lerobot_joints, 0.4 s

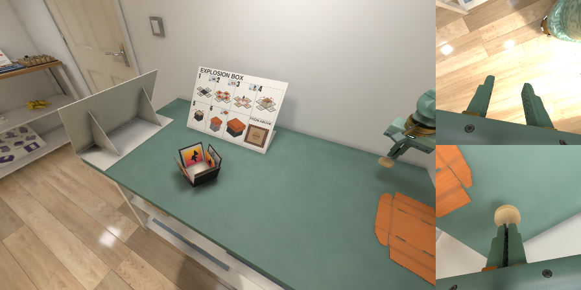R joints 85 57 -70 51 99 -98 -102, 580 -595 922, 14 -19 -97, 82 58 0, 3. L joints 71 103 -61 125 129 -106 -8, 321 463 976, 0 0 -100, -91 -42 0, 40. Torso joints 283. Base. Camera 172 -1 1326, 75 -1 -66, -1 -100 0
{"right_j1.pos": 85.3, "right_j2.pos": 57.2, "right_j3.pos": -69.9, "right_j4.pos": 51.2, "right_j5.pos": 99.2, "right_j6.pos": -98.4, "right_j7.pos": -102.0, "right_grip.pos": 3, "left_j1.pos": 70.6, "left_j2.pos": 103.2, "left_j3.pos": -60.8, "left_j4.pos": 125.3, "left_j5.pos": 129.0, "left_j6.pos": -105.5, "left_j7.pos": -8.3, "left_grip.pos": 37, "t1.pos": 282.8, "forward.pos": 0.0, "left.pos": 0.0, "turn_left.pos": 0.0}

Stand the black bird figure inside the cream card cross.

{"right_j1.pos": 88.5, "right_j2.pos": 57.2, "right_j3.pos": -68.9, "right_j4.pos": 51.3, "right_j5.pos": 100.9, "right_j6.pos": -104.0, "right_j7.pos": -100.3, "right_grip.pos": 0, "left_j1.pos": 70.6, "left_j2.pos": 103.2, "left_j3.pos": -60.8, "left_j4.pos": 125.3, "left_j5.pos": 129.0, "left_j6.pos": -105.5, "left_j7.pos": -8.4, "left_grip.pos": 37, "t1.pos": 282.7, "forward.pos": -0.1, "left.pos": -0.1, "turn_left.pos": 0.0}
